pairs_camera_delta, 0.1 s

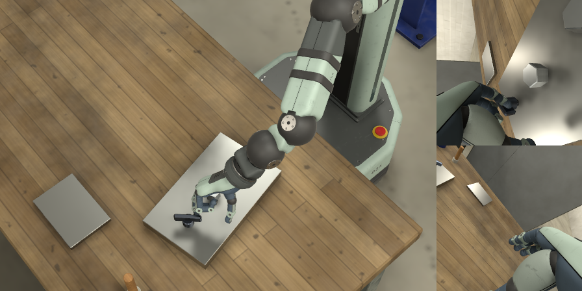R -104 -388 1458, 3 51 86, -76 57 -31, 81, tips 13 -10 103, 18 89 104, 3 90 105, -11 90 102. L -11 136 1426, -3 86 51, 96 17 -21, 33, tips 13 -8 104, 13 -73 105, 6 -36 62, -8 -34 55. Camera 1353, -3 -51 -86

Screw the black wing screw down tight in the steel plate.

R: position x=+0 y=+0 z=+0 rotation rx=+0.0 ry=+0.0 rz=+0.0 | L: position x=+1 y=+10 z=-6 rotation rx=+2.0 ry=-4.0 rz=-6.4 grip=-3 thumb thumb_x=+0 thumb_y=-1 thumb_z=+0 index index_x=+0 index_y=+4 index_z=+0 middle middle_x=+0 middle_y=-1 middle_z=+0 ring ring_x=-1 ring_y=+0 ring_z=+1
